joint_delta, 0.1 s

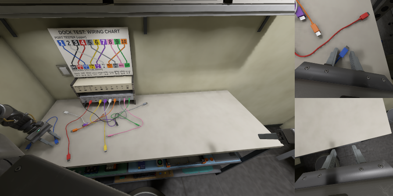R joints 127 71 -123 128 -65 -4 -55, 473 -400 244, 41 14 -90, 34 -94 1, 50. L joints -61 104 -15 72 -7 57 -167, 243 659 16, 0 -55 -84, -100 0 0, 37. Torso joints 814. Base. Camera 129 24 655, 70 21 -69, 29 -96 0

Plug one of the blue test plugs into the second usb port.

L500500500500500500500463 B500500500
